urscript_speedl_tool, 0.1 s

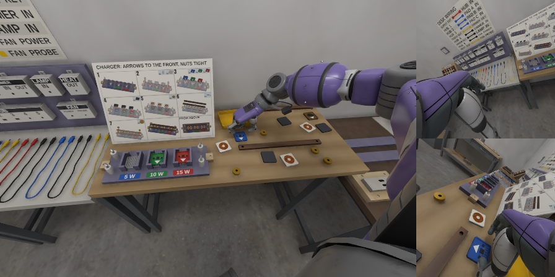R 136 471 445, -1 100 1, -99 0 -14, 34, tips 15 13 109, 15 81 111, 6 43 74, -10 40 66. L -389 124 -134, 0 100 0, 53 0 -85, 96, tips 15 12 123, 21 -106 124, 4 -106 125, -13 -107 122. Base. Head -32 49. Camera 501, 0 75 66, 100 0 0

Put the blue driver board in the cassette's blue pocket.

speedl(in_tool([0.001, 0.000, 0.071, -0.03, 0.09, -0.10]), a=5) # right
rq_move(165) # right
set_thumb([0.000, 0.000, 0.000]) # right
set_index([0.000, 0.000, 0.000]) # right
set_middle([0.000, 0.000, 0.000]) # right
set_ring([0.000, 0.000, 0.000]) # right
speedl(in_tool([0.000, 0.000, 0.000, 0.00, 0.00, 0.00]), a=5) # left
rq_move(0) # left
set_thumb([0.000, 0.000, 0.000]) # left
set_index([0.000, 0.000, 0.000]) # left
set_middle([0.000, 0.000, 0.000]) # left
set_ring([0.000, 0.000, 0.000]) # left
set_base([0.000, 0.000, 0.00])
set_head([0.00, 0.00])
